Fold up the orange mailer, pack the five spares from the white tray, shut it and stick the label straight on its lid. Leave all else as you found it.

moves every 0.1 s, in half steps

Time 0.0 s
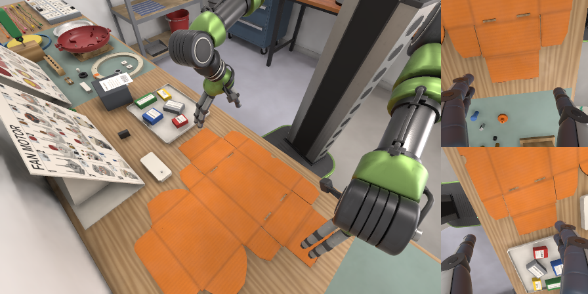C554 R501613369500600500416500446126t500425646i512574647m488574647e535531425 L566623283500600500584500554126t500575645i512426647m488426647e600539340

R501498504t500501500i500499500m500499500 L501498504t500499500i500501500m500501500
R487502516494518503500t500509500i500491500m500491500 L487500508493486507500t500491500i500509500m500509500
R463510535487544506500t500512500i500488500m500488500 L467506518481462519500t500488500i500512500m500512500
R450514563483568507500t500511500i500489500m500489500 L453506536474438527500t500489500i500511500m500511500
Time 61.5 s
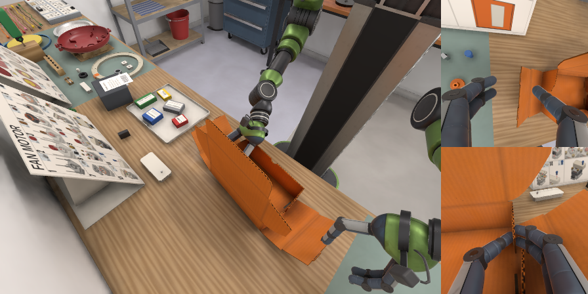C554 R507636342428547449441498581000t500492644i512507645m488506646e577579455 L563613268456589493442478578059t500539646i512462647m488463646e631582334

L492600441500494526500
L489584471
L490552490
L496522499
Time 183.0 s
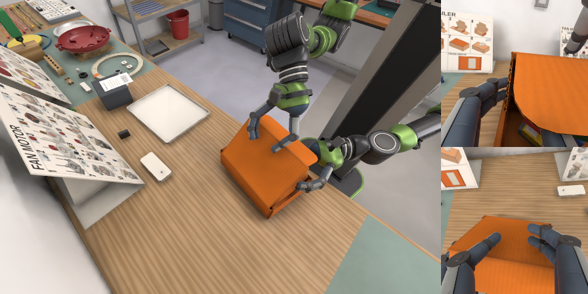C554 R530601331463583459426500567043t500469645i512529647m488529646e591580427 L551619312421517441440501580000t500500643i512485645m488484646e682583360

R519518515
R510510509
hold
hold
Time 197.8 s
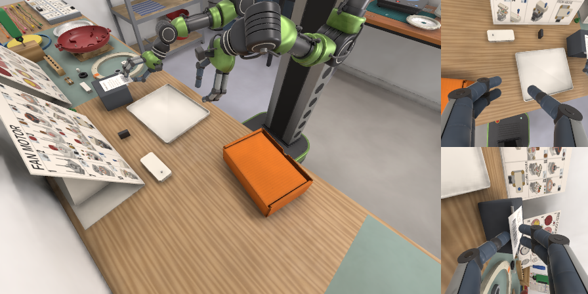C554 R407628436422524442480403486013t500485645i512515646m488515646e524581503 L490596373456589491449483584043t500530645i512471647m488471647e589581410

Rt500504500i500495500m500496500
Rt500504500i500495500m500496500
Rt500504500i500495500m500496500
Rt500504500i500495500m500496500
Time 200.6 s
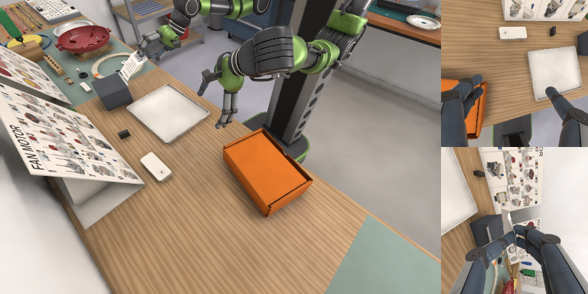C554 R431601431421524444481403486000t500495644i512506646m488506646e540583511 L495600360459591497450480584105t500562646i512440648m488440647e586580404

R649484446 L542528403511502492500i500489500m500489500
R648486442 L543528405510502490500i500494499m500493499
R643486435500502500500 L543526405510502490500i500496499
R639488423500502500500 L541524410511502492500
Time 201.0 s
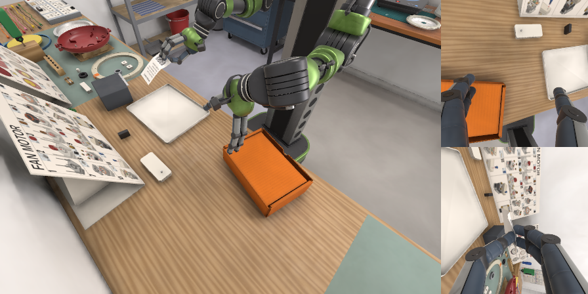C554 R453599422420524445480403486000t500495644i512506646m488506646e546583518 L502604345463593503450477583126t500576646i512427647m488427647e584577394

R631490413500504500500 L531518434507502495500
R623492402
R616492393500504500500
R611494388 L504500497500500498500
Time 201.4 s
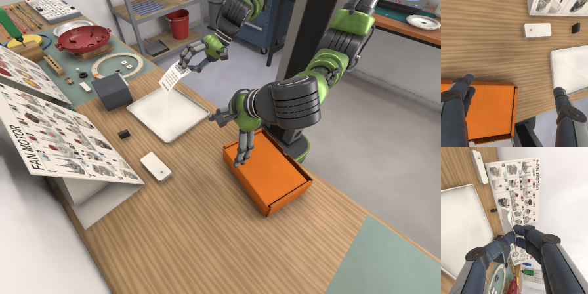C554 R472598408418524447480403487000t500495644i512506646m488506646e542583516 L505607337465593507450475583126t500576646i512426646m488427647e582574389

R605494381500504500500
R603496377
R600496373500504500500
R595496380
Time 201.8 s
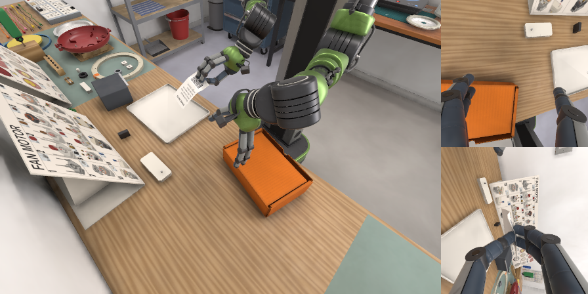C554 R490597387417524450480403487000t500495644i512506646m488506646e539583500 L506607337466594507450476583126t500576646i512426646m488427647e582574388

R570496413
R542496450
R519498481
R506498497498500498500t500518490i500481491m500484492
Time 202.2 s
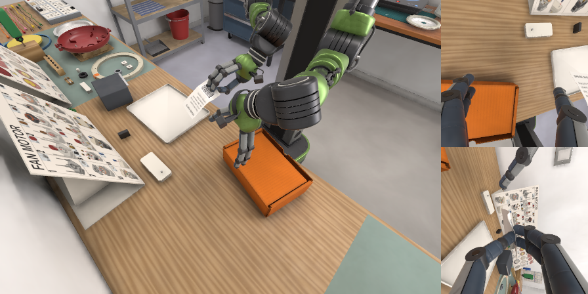C554 R497597378417524450480403487000t500495644i512506646m488506646e540581489 L506607337466594507450476583126t500576646i512426646m488427647e582574388

hold
hold
hold
hold
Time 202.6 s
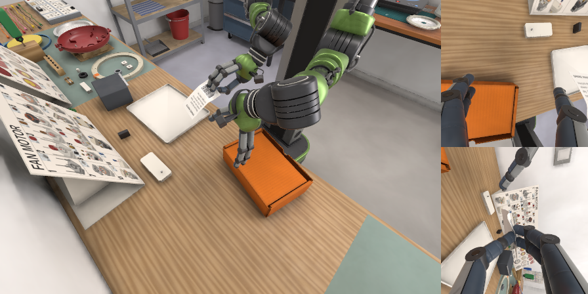C554 R497597378417524450479403488000t500494644i512505647m488506646e540581489 L506607337466594507450476583126t500576646i512426646m488427647e582574388

B499506500
B497516500
B495529500
B493540500
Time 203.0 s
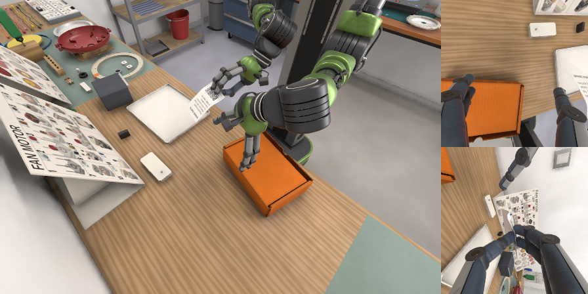C554 R501597373417524450479403488000t500494644i512505647m488506646e544581485 L510607332466594506450476583126t500576646i512426646m488427647e586574384

B491549500
R507500495 B490556500
B490560500
B489562500
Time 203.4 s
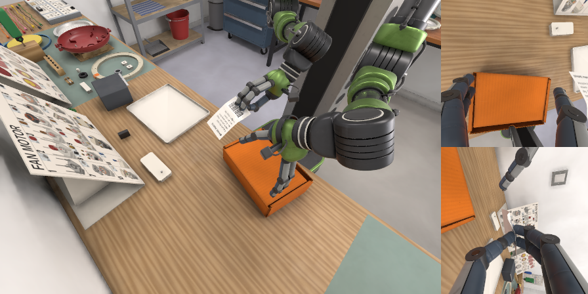C554 R519597356417524450480403488000t500494644i512505647m488506646e560581470 L528607315466594507450476583126t500576646i512426646m488427647e602574369

L498498502 B489561500
B490557500
B491551500
B492543500
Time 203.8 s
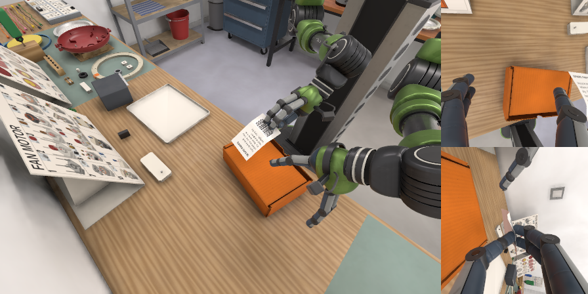C554 R535597341417524450480403488000t500494644i512505647m488506646e578581453 L543607300465594507450475583126t500576646i512426646m488427647e619574352

B494533500
B497521500
B499509501
hold
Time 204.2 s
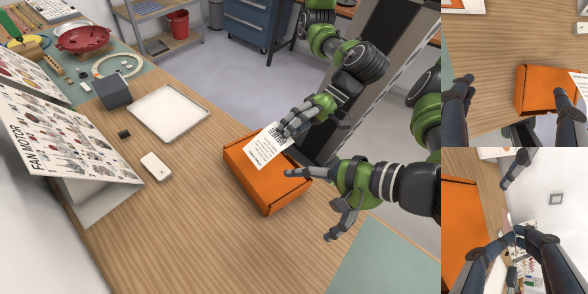C554 R542597334417524450480403488000t500494644i512505647m488506646e585581446 L551607293466594507450475583126t500576646i512426646m488426647e627574345

hold
hold
hold
hold
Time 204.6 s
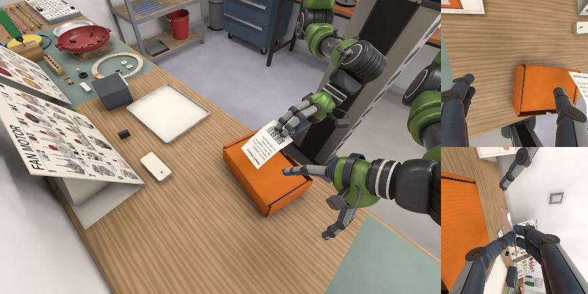C554 R541597335417524450479403488000t500494644i512505647m488506646e584581446 L550607294466594507450476583126t500576646i512426646m488426647e627574346

Rt500517491i500481490
hold
hold
hold
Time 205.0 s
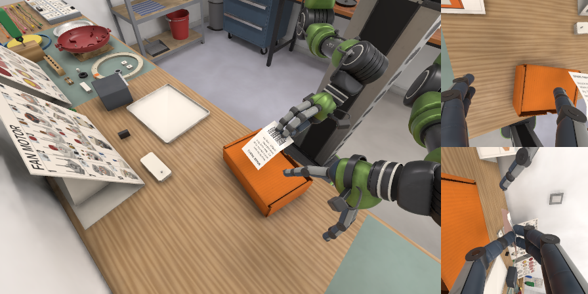C554 R541597335417524450479403488000t500494644i512505646m488506646e585581446 L550607294466594507450476583126t500576646i512426646m488426647e627574345

hold
hold
hold
R499510504 L499498504
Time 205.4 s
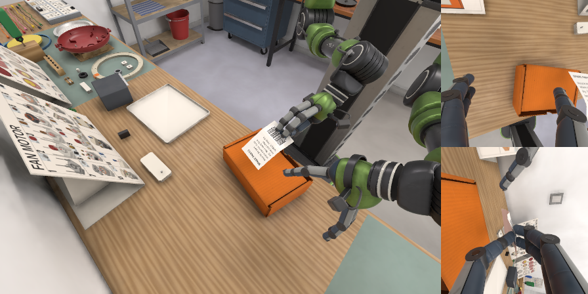C554 R541597335417524450479403488000t500494644i512505646m488506646e585581446 L550607293466594507450476583126t500576646i512426646m488426647e627574345

R497518507500498500500 L497498507
R495520507
L499498506
hold
